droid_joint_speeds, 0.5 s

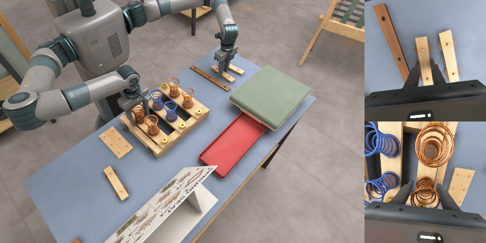R joints 108 33 -101 120 -78 82 85, 497 -113 932, 0 0 -100, 0 -100 0, 74. L joints 101 68 -102 107 93 -86 -146, 547 439 875, 0 0 -100, 8 100 0, 31. Torso joints 610. Base. Camera 1087 -395 1771, -42 39 -82, 70 71 -2

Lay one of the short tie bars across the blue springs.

[0.21, 0.00, 0.11, -0.10, 0.27, 0.14, -0.09, 0.42, 0.07, -0.01, 0.03, 0.01, 0.05, -0.08, 0.02, 0.85, 0.002, 0.000, 0.000, 0.000]
